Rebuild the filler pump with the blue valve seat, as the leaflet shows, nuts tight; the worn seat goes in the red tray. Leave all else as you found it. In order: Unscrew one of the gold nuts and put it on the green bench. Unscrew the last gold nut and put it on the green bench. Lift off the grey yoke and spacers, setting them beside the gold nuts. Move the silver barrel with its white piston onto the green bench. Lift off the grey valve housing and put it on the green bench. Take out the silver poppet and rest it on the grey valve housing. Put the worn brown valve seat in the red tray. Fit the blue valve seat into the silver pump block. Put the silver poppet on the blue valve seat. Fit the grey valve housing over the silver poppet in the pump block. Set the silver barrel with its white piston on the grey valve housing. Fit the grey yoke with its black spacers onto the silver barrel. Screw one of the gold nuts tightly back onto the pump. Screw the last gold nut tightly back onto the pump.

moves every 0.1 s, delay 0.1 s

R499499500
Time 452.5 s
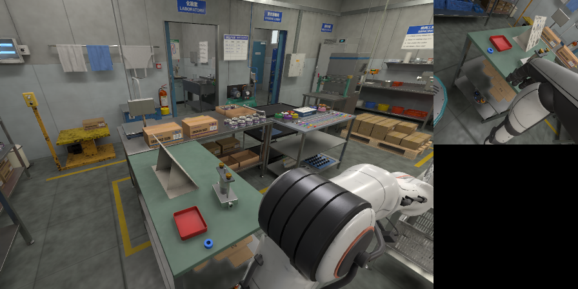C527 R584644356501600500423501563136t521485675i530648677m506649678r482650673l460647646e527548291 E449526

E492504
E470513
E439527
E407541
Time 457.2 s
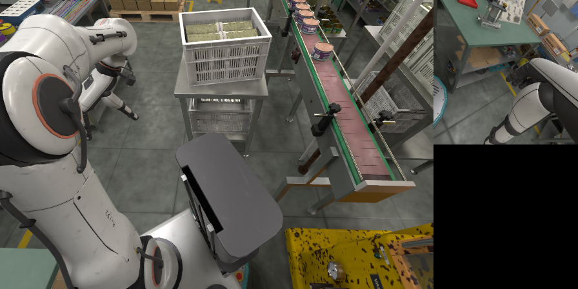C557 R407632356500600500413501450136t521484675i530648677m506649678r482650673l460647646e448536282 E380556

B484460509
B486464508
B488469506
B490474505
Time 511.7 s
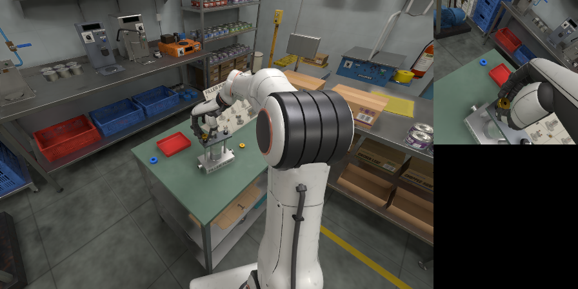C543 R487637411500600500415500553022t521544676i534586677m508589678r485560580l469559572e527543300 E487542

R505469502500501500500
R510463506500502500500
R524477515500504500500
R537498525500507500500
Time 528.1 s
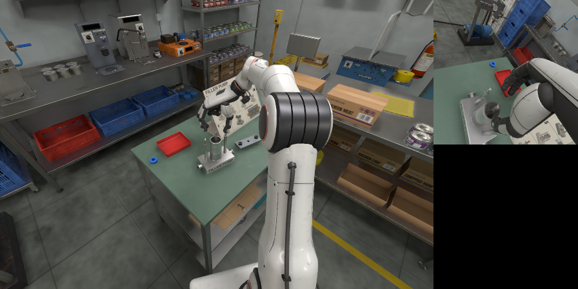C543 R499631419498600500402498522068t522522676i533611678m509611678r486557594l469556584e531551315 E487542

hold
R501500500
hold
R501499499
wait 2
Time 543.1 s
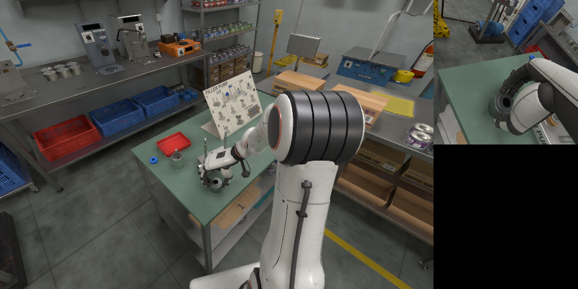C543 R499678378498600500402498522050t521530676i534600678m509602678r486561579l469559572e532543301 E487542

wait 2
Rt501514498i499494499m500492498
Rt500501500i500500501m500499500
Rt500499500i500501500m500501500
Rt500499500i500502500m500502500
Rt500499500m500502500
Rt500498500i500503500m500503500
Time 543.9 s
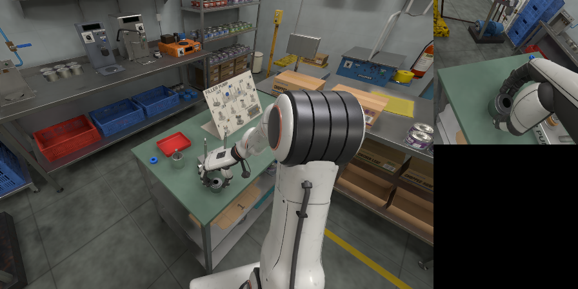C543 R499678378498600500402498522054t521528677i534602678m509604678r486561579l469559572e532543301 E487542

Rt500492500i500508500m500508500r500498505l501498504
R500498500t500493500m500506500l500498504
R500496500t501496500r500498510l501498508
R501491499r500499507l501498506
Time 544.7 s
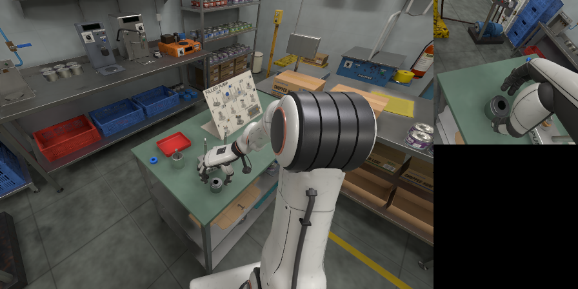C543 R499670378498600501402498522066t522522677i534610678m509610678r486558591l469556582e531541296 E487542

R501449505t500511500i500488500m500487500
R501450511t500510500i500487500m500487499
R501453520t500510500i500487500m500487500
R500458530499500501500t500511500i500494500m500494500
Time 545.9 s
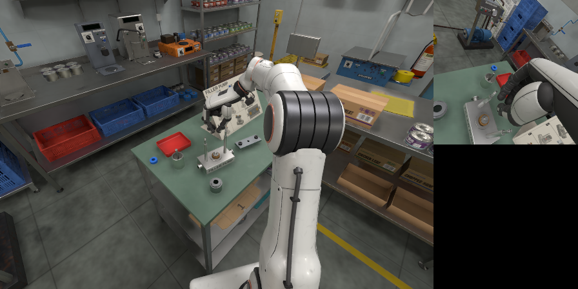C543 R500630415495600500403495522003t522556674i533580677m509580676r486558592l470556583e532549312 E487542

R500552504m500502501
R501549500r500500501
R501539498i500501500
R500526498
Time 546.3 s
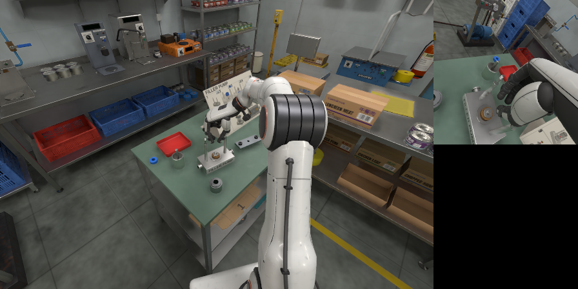C543 R500653419494600501402495522012t521550676i534583678m509583678r486557594l470555585e533555320 E487542

R500512499t500499500
hold
hold
hold
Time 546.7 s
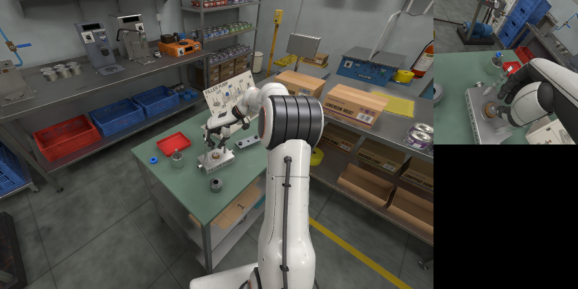C543 R500658419494600501403494522013t521549676i534583678m509583678r486557594l470555585e533555321 E487542

R502508498
R504517497
R503522497
R502520498
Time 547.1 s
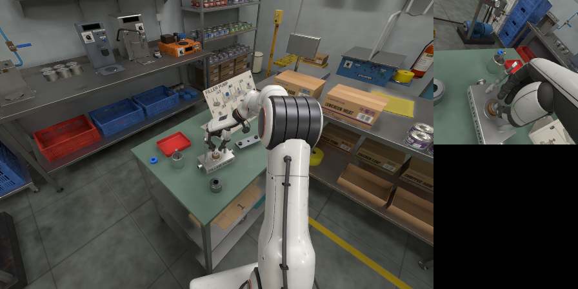C543 R501663418494600501403494522013t521549676i534583678m509583678r486557594l470555585e533556322 E487542

R501514499
R501508499
hold
hold
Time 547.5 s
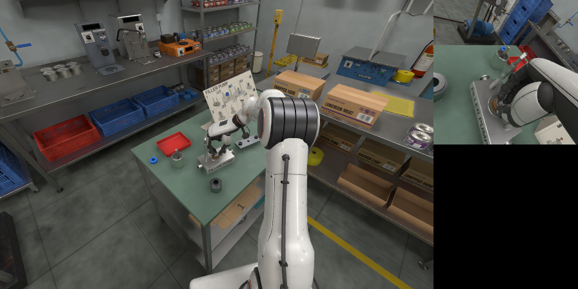C543 R501668418494600501403494522013t521549676i534583678m509584678r486557594l470555585e533558324 E487542

hold
R500499499t500502500i500498500
Rt500505500i500495500
hold
Rt500504500i499500500
Rt500504500
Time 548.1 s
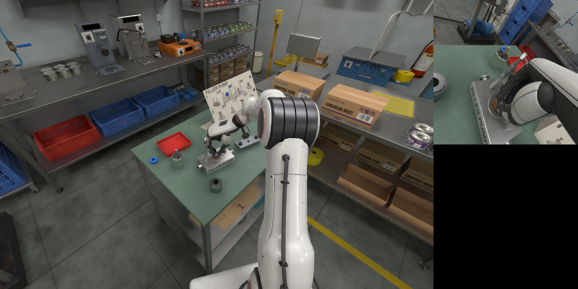C543 R501668418494600501403494522008t521554676i534581679m509584678r486557594l470555585e533558324 E487542

Rt500504500
Rt500504500
Rt500502499i500497499m500497499l500500499
Rt501506497i500494498m500495498r500500497l500501497
Rt501510496i499493498m499493497r500500496l501501496
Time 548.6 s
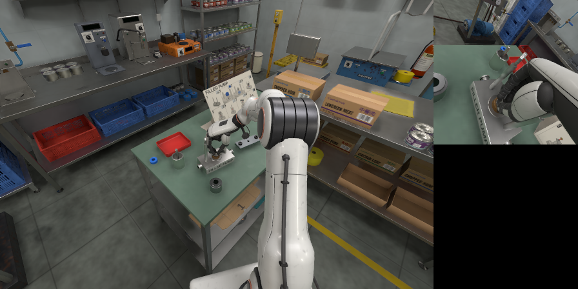C543 R501668418494600501403494522006t521556677i533582678m509584678r486557594l470555585e533558324 E487542

Rt501511496r500500496l501501496
Rr500500496l501501496
Rt501508497i499497499m500495498r500500496
Rt500506498i500498499m500496498r500501496l501501497
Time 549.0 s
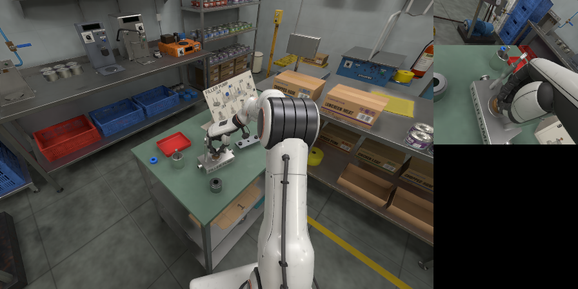C543 R501668418494600501403494522003t521557676i533580678m508583678r486557589l470557580e533558324 E487542

Rr500501496l500501497
R500498499r500501496l500501497
R500495499r499501496l500501497
R500491499
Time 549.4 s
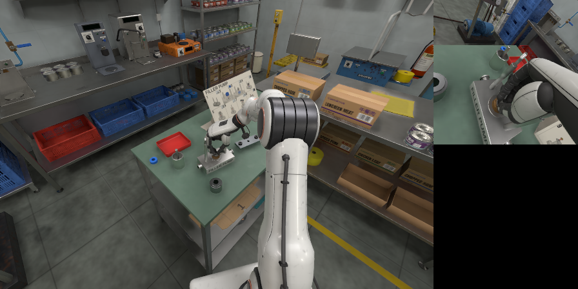C543 R501668418494600501403494522003t521557676i534580677m508583677r486558584l470558576e533558324 E487542

R500486499r499501497l500501497
R501481499
R501470499t500508497i499497499m500495498r500502498
R500459499t501509497i499496499r500502499
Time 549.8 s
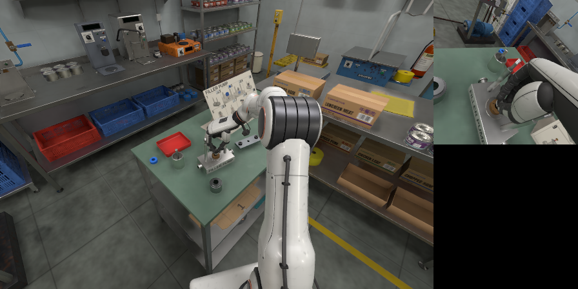C543 R501663418494600502403494522003t521557676i534580677m508583677r486559580l469559572e533556322 E487542

R500452499t501510497m500494498
R500450498
R500451492t500509497
R500458483
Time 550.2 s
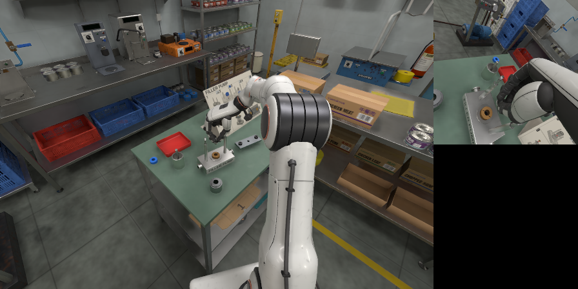C543 R501641418494600502403494522002t522558676i534579678m509583678r486560579l469559572e533550314 E487542

R500482469
R500508459
R499524457
R500530459
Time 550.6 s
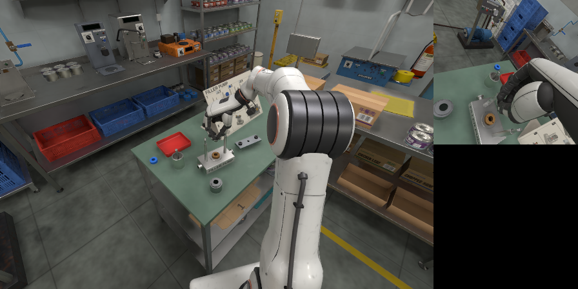C543 R501635407494600502403494522002t522557676i534579678m509583678r486560579l469559572e532545304 E487542

R500532460499500500500
R500531459
R500531459
R500530463
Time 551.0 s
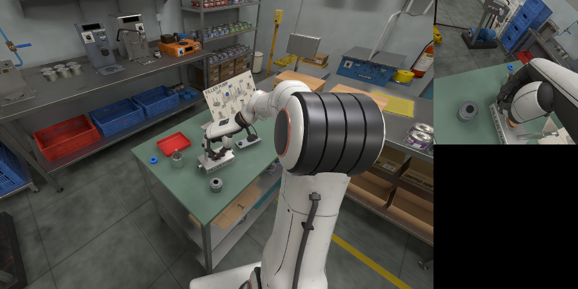C543 R500651387494600502403494522002t522557676i534579678m509583678r486560579l469559572e532540292 E487542

R500528474
R500523486
R501513494
R501504498
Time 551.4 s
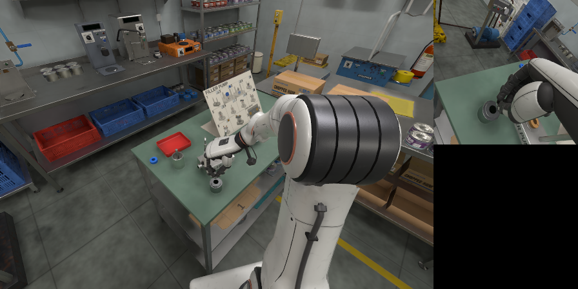C543 R500662378494600502403494522002t522557676i534579678m509583678r486560579l469559572e532539291 E487542

R501499499500501500500
hold
R500499500500500500500
R500499500
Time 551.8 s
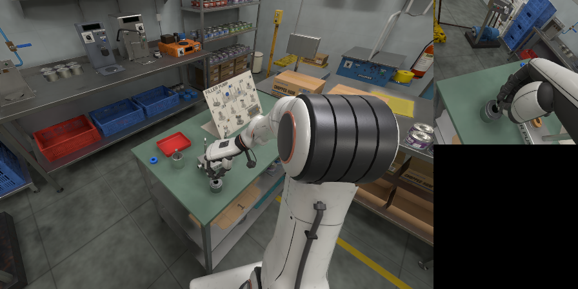C543 R500663377494600501403494523002t522557676i534579678m509583678r486560579l469559572e532539292 E487542

R501500499
R502504499
R503509499
R503511499
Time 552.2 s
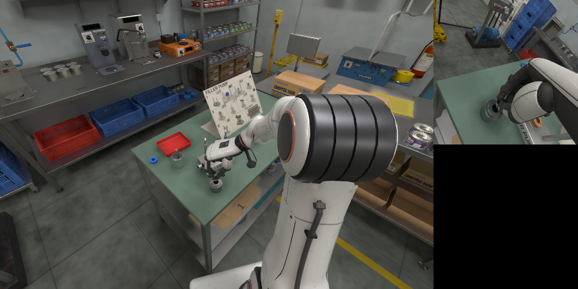C543 R500664378494600501403494522002t522557676i534579678m509583678r486560579l469559572e532540293 E487542

R501511499
R500510499
R500508499
R501504499
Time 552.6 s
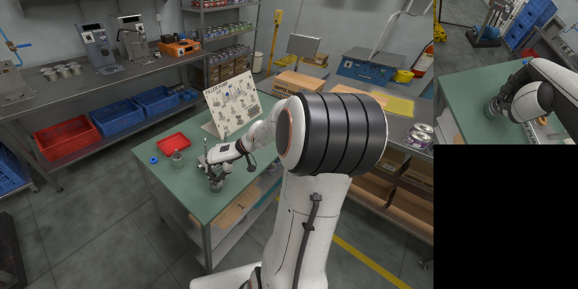C543 R501669377494600501403494522002t522557676i534579678m509583678r486560579l469559572e533541296 E487542

hold
R500499499
hold
hold
hold
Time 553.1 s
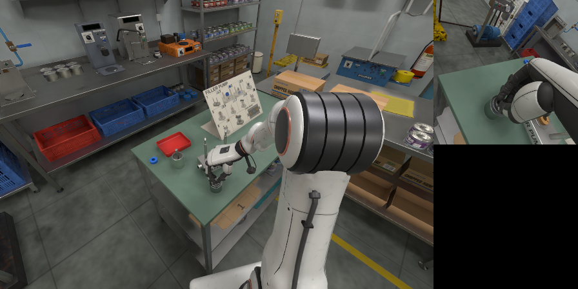C543 R501670377494600501403494522002t522557676i534579678m509583678r486560579l469559572e533541296 E487542

Rt499504499i499498500m500497499
Rt499500500i500499500m500499500
Rt500499500i500501500m500501500
R501498500t500499500i500502500m500502500
Rt500498500i500503500m500503500
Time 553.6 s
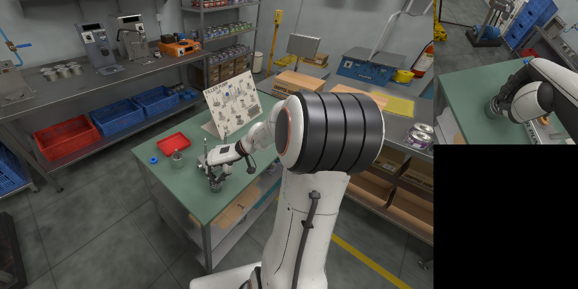C543 R501670377494600501403494522005t521556676i534580678m509583678r486560579l469559572e533541296 E487542

R500499499t500498500i500503500m500503500
Rt500497500i500503500m500503500
R500497499t500495500m500501500r500499502l501498503
R501490500t500495500i500502500m500499500r500499505l500498505
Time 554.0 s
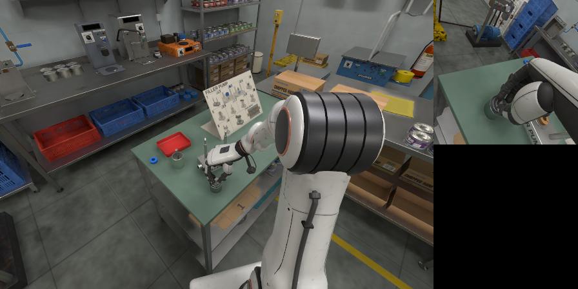C543 R501670377494600501403494522011t521553676i534583678m509587678r486560579l469559572e533541296 E487542

R501486500m500498500r500496507l501496506
R500485499t500498501r500498509l501498507
R500488499r500500506l501500505
Rt500499500r500500506l501500505
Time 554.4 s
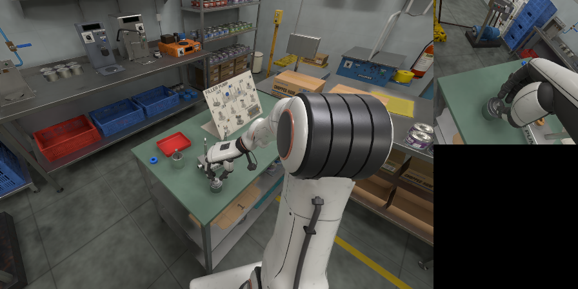C543 R501664377494600502403494522016t521548677i534585678m509586678r486557589l470555580e532540292 E487542

Rr500500503
Rr500500503l500500502
Rl500500501
Rt500498501i500503501r500500501
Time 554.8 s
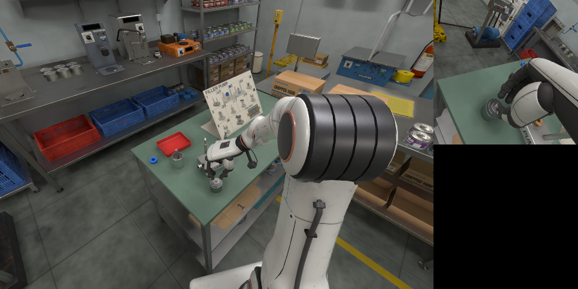C543 R501664377494600501403494522017t521547676i534585678m509586678r486558593l470556584e532540292 E487542

Rt500487503i499517504m499493495
Rt500466504i496538504m498475468
Rt500450500i492550499m499477445
Rt501452496i493544495m500488445
Rt501469495i492525494m501501462
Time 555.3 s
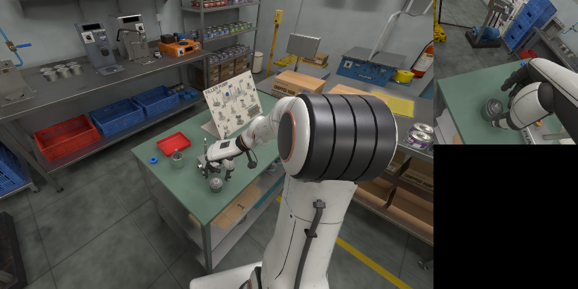C543 R501664377494600501403494522056t521515681i530623682m507562644r486557594l470555584e532540292 E487542

Rm502501482
hold
hold
R500497499t500505501i500495501
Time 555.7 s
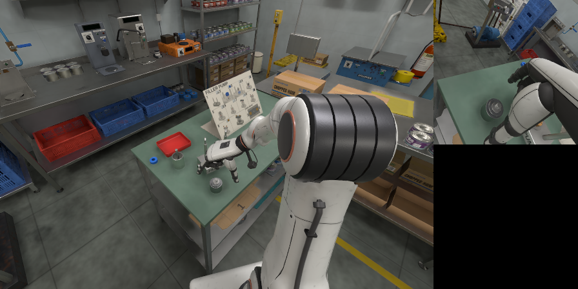C543 R501664377494600501403494522099t522485675i522648676m509562606r486557594l470555584e532540292 E487542

R500495499t500507502i500493502
R501491499i500492502m500500499
R501487499t500508502i500490502m500500497r500500497l501501498
R500481499t499504500i499497500m499500500r500499500l501500500
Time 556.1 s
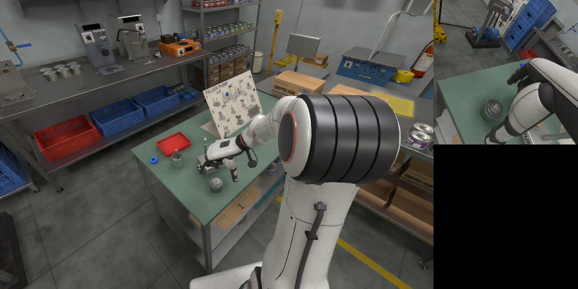C543 R501661377494600502403494522089t522491677i522640678m509562605r486557594l470555584e532539290 E487542

R500477500i499497499m500500501r500500501l500500501
R500472506t500500499
R500469512t500502499i500496499
R499470517t500503499i500497500
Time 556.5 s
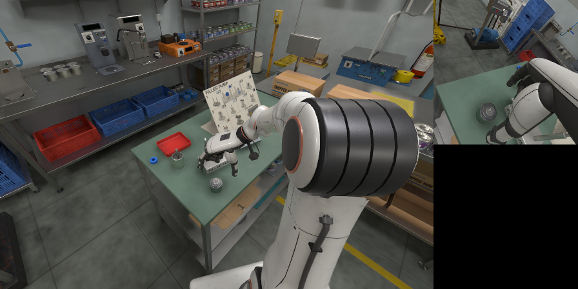C543 R501650379494600502403494523082t521495677i521635678m509562605r486557594l469556585e532538286 E487542

R499472521499500499500t500504500i500495501
R500476525t500505500i500497500
R500478528500500499500t500503500i500497500
R499479528t500506501i500494501m500500498r500500498l501500498
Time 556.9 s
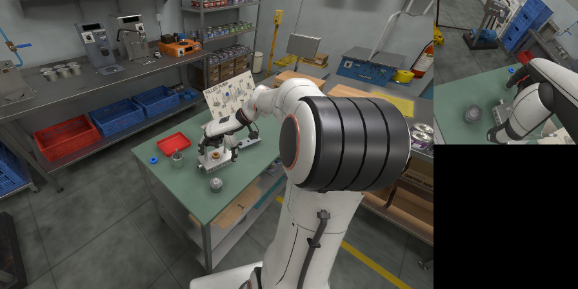C543 R501640387495600501403495523075t521499677i521630678m509562605r486557594l469556585e532539289 E487542

R499478529500500499500t500504500i500496500m499500500r499500500l501500500
R499479529t500504500i500496500
R499479530500500499500t500505499m500500501r500500501l500500501
R499480530i500497500
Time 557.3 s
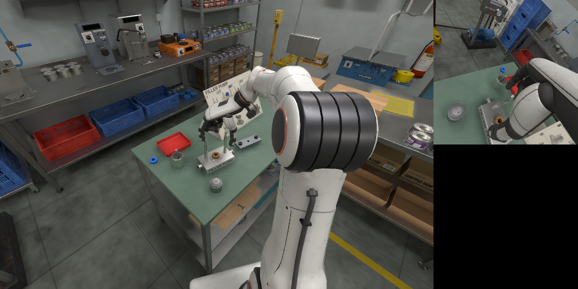C543 R500631400497600500403497522067t521505677i521625678m508562605r485557594l470556584e532542298 E487542

R499484529501500499500t500504500i500496500
R499498526501500499500t500506500i500496500
R500514522i500496500
R500525517t500505500i500496500
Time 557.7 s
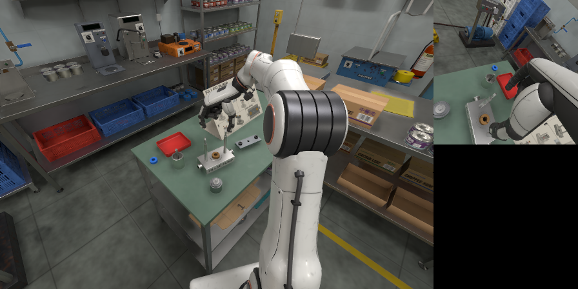C543 R500625413499600500402499522059t521511676i521621678m509562605r486557594l470555585e531547309 E487542

R500528511501500500500t500505500i500496500
R500531505t500505500i500495500
R501535501t500504500i500495500
R501536499t500504500i500495500
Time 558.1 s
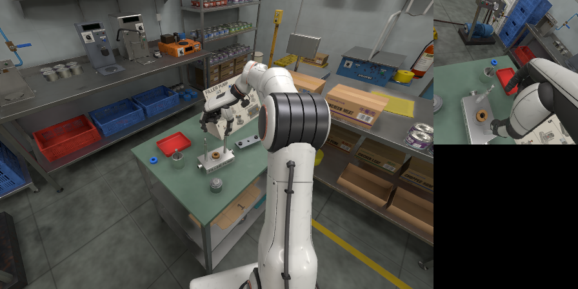C543 R500639419499600500402499522049t521518676i521615678m509562605r486557594l470555585e532552317 E487542

R501535498t500504500i500495500
R501532499t500504500i500495500
R501528499t500506500i500495500
R501524499t500504500i500494500
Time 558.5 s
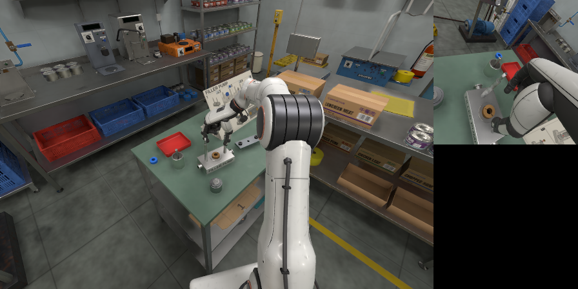C543 R500653419499600500402499522042t521522676i521609678m509562605r486557594l470555585e532554320 E487542

R500518499t500504500i500494500
R500510499t500504500
Rt500504500
Rt500502500i500497499
